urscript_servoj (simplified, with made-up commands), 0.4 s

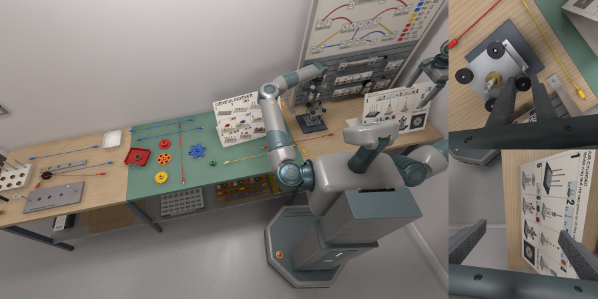R joints 141 65 -112 99 -65 111 -56, 487 -465 345, 0 0 -100, 100 1 0, 128. L joints 102 10 -94 76 -79 91 -134, 661 -14 155, 0 0 -100, 33 94 0, 25. Torso joints 604. Base. Camera -381 449 1192, 58 6 -82, -1 -100 -8
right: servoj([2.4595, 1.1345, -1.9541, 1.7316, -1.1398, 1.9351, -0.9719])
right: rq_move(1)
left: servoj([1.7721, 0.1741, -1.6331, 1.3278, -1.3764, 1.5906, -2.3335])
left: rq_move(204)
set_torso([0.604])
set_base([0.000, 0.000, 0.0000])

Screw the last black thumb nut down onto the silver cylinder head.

right: servoj([2.4598, 1.1347, -1.9539, 1.7328, -1.1395, 1.9353, -0.9708])
left: servoj([1.7786, 0.1703, -1.6427, 1.3235, -1.3674, 1.5855, -2.2337])
left: rq_move(175)
set_base([0.000, 0.000, -0.0001])
